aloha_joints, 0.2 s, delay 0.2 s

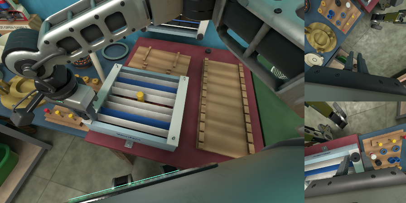R joints 98 -10 -105 88 -81 74 -54, 327 129 90, 0 0 -100, 49 87 0, 37. L joints 112 77 -84 115 -73 112 -49, 340 349 277, 0 0 -100, -100 0 0, 13. Torso joints 363. Base. Head -13 57. Camera 108 -16 442, 52 -12 -84, -23 -97 0
[1.958, 1.347, -1.470, 2.001, -1.280, 1.963, -0.855, 0.12, 1.719, -0.182, -1.827, 1.538, -1.415, 1.295, -0.949, 0.33, 0.363, 0.000, 0.000, 0.000, -0.231, 1.002]

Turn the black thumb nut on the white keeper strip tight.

[1.958, 1.346, -1.470, 2.001, -1.279, 1.963, -0.855, 0.12, 1.679, -0.175, -1.790, 1.533, -1.457, 1.338, -1.849, 0.33, 0.363, 0.000, 0.000, 0.000, -0.230, 1.001]
